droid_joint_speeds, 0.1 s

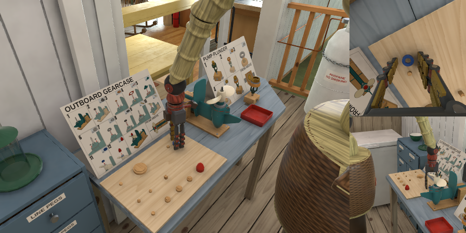R joints -19 50 37 70 0 23 -61, 597 194 33, 0 0 -100, -99 16 0, 49. Torso joints 414. Base. Camera -74 651 764, 67 -45 -60, -56 -83 0

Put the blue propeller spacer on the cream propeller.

[0.00, 0.00, 0.00, 0.00, 0.00, 0.00, 0.00, 0.82, 0.000, 0.000, 0.000, 0.00]
